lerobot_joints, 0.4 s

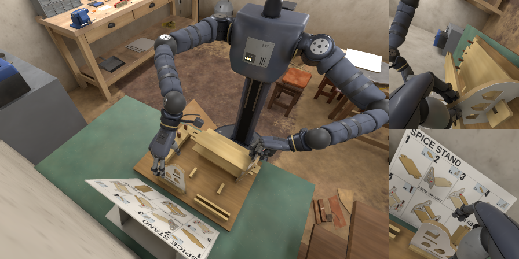R joints 94 18 -99 64 70 -57 58, 728 -74 1035, 1 11 -99, 100 -3 0, 89, tips 14 -5 125, 23 99 126, 6 99 125, -10 41 66, -22 39 59. L joints 44 64 -53 110 108 -41 -78, 514 182 983, 48 -26 -84, 6 96 -26, 2, tips 14 -39 124, 24 -56 126, 7 -56 125, -10 -42 57, -21 -38 54. Torso joints 724. Base. Camera 980 189 1653, -54 -33 -77, -51 86 -1
{"right_j1.pos": 94.4, "right_j2.pos": 18.3, "right_j3.pos": -98.7, "right_j4.pos": 63.6, "right_j5.pos": 70.1, "right_j6.pos": -57.3, "right_j7.pos": 57.6, "right_grip.pos": 93, "right_thumb_x.pos": 14.4, "right_thumb_y.pos": -5.0, "right_thumb_z.pos": 124.7, "right_index_x.pos": 23.5, "right_index_y.pos": 98.7, "right_index_z.pos": 125.6, "right_middle_x.pos": 6.0, "right_middle_y.pos": 99.0, "right_middle_z.pos": 125.1, "right_ring_x.pos": -10.0, "right_ring_y.pos": 40.6, "right_ring_z.pos": 66.0, "right_little_x.pos": -21.6, "right_little_y.pos": 38.5, "right_little_z.pos": 59.3, "left_j1.pos": 44.4, "left_j2.pos": 64.4, "left_j3.pos": -52.5, "left_j4.pos": 110.1, "left_j5.pos": 107.9, "left_j6.pos": -41.2, "left_j7.pos": -77.5, "left_grip.pos": 2, "left_thumb_x.pos": 14.5, "left_thumb_y.pos": -38.6, "left_thumb_z.pos": 123.7, "left_index_x.pos": 23.8, "left_index_y.pos": -55.6, "left_index_z.pos": 125.5, "left_middle_x.pos": 6.7, "left_middle_y.pos": -56.3, "left_middle_z.pos": 124.9, "left_ring_x.pos": -10.4, "left_ring_y.pos": -41.5, "left_ring_z.pos": 57.2, "left_little_x.pos": -21.4, "left_little_y.pos": -37.9, "left_little_z.pos": 54.4, "t1.pos": 723.6, "forward.pos": 0.0, "left.pos": 0.0, "turn_left.pos": 0.0}

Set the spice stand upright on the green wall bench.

{"right_j1.pos": 92.1, "right_j2.pos": 17.3, "right_j3.pos": -100.8, "right_j4.pos": 62.6, "right_j5.pos": 68.7, "right_j6.pos": -54.1, "right_j7.pos": 59.1, "right_grip.pos": 93, "right_thumb_x.pos": 14.5, "right_thumb_y.pos": -5.9, "right_thumb_z.pos": 124.3, "right_index_x.pos": 23.5, "right_index_y.pos": 98.5, "right_index_z.pos": 125.6, "right_middle_x.pos": 5.9, "right_middle_y.pos": 99.1, "right_middle_z.pos": 125.2, "right_ring_x.pos": -10.1, "right_ring_y.pos": 40.3, "right_ring_z.pos": 65.7, "right_little_x.pos": -21.3, "right_little_y.pos": 38.6, "right_little_z.pos": 59.3, "left_j1.pos": 44.0, "left_j2.pos": 64.2, "left_j3.pos": -52.7, "left_j4.pos": 109.6, "left_j5.pos": 108.0, "left_j6.pos": -41.2, "left_j7.pos": -78.2, "left_grip.pos": 0, "left_thumb_x.pos": 20.5, "left_thumb_y.pos": -76.6, "left_thumb_z.pos": 101.7, "left_index_x.pos": 19.1, "left_index_y.pos": -35.3, "left_index_z.pos": 115.6, "left_middle_x.pos": 4.7, "left_middle_y.pos": -38.6, "left_middle_z.pos": 114.6, "left_ring_x.pos": -10.6, "left_ring_y.pos": -41.7, "left_ring_z.pos": 56.6, "left_little_x.pos": -20.2, "left_little_y.pos": -37.7, "left_little_z.pos": 54.2, "t1.pos": 725.3, "forward.pos": -0.1, "left.pos": -0.3, "turn_left.pos": 0.0}
